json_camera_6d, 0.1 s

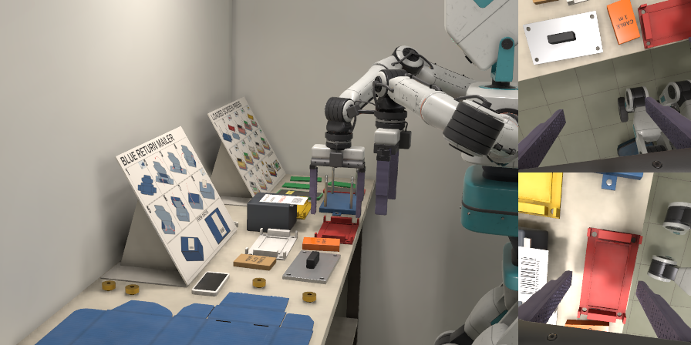R 196 97 1852, -2 98 22, 97 6 -22, 103. L 280 63 1601, -1 97 22, 31 -21 93, 128. Base. Camera 561, 1 -97 -22
{"right": {"position": [0.196, 0.097, 1.852], "rotation": [0.228, -0.210, 0.951, 0.974, 0.064, -0.219], "gripper": 0.103}, "left": {"position": [0.280, 0.063, 1.601], "rotation": [-0.950, -0.082, 0.300, 0.310, -0.208, 0.928], "gripper": 0.128}, "base": [0.000, 0.000, 0.000]}

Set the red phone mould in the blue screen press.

{"right": {"position": [0.198, 0.105, 1.850], "rotation": [0.228, -0.210, 0.951, 0.974, 0.064, -0.219], "gripper": 0.103}, "left": {"position": [0.280, 0.063, 1.601], "rotation": [-0.950, -0.082, 0.300, 0.311, -0.208, 0.928], "gripper": 0.128}, "base": [0.000, 0.000, 0.000]}
